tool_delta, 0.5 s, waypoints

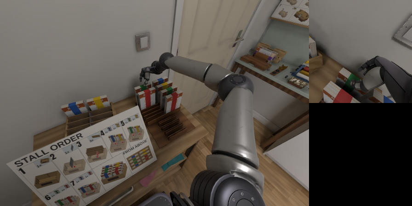R -65 446 545, -35 92 -19, -50 -1 87, 18, tips 13 18 104, 13 61 105, 6 36 62, -8 34 55. Base. Head -29 49. Camera 649, 0 75 66, 100 0 0

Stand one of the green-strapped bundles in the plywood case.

R487500525501500500491t500507500i500494500m500500500r500500500 B500500500
